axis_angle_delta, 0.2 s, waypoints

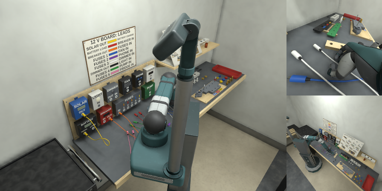R 60 -685 836, 39 -23 -89, -58 -81 -5, 8, tips 18 30 106, 18 63 106, 6 43 74. Base. Camera -70 752 1951, 20 -80 -57, -97 -24 0

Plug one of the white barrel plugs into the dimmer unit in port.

position: -0.1 0.0 -0.2; rotation: 0.80 -0.32 -0.50 0.2; gripper: 0.2; thumb: 0.0 0.5 0.0; index: 0.0 -0.3 0.2; middle: -0.1 0.0 0.0
base: 0.0 0.0 -0.1
